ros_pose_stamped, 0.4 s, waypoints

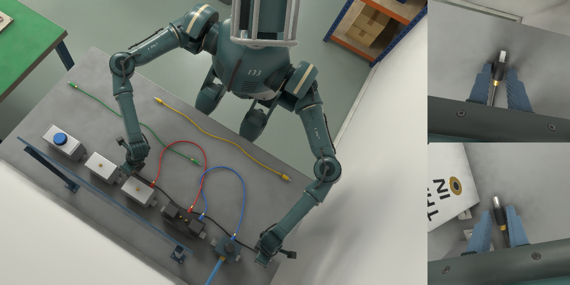R 580 -183 18, 20 -19 -96, -98 1 -21, 22. L 577 448 16, 10 19 -98, 99 0 11, 23. Base. Camera 788 196 1392, -34 -11 -94, -53 84 9
right_pose: {position: {x: 0.5796, y: -0.1828, z: 0.0176}, orientation: {x: -0.691, y: 0.710, z: -0.139, w: 0.007}}
right_gripper: {position: 0.0220}
left_pose: {position: {x: 0.5768, y: 0.4484, z: 0.0157}, orientation: {x: -0.701, y: -0.705, z: -0.103, w: 0.029}}
left_gripper: {position: 0.0226}
base: {forward: 0.0000, left: 0.0000, turn_left: 0.000}

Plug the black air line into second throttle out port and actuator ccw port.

right_pose: {position: {x: 0.5803, y: -0.1800, z: 0.0156}, orientation: {x: -0.694, y: 0.707, z: -0.138, w: 0.012}}
right_gripper: {position: 0.0000}
left_pose: {position: {x: 0.5785, y: 0.4495, z: 0.0137}, orientation: {x: -0.701, y: -0.705, z: -0.103, w: 0.030}}
left_gripper: {position: 0.0000}
base: {forward: 0.0000, left: 0.0001, turn_left: 0.000}
